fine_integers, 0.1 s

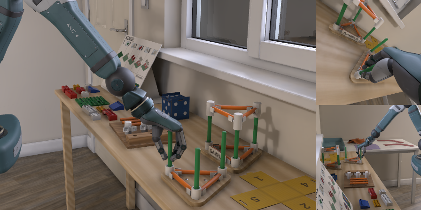R 552 -173 818, 4 -4 -100, 94 -33 5, 6, tips 16 37 124, 25 58 125, 6 59 124. Base. Camera 285 -1147 1248, 23 93 -28, 97 -23 0
55172,-17295,81799,25165,17836,193,641,1555,3681,12403,2467,5767,12543,554,5876,12441,0,0,0

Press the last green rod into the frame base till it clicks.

55178,-17293,82692,25175,17790,234,3447,1555,2081,12403,2467,7567,12443,554,7676,12441,-5,0,-3
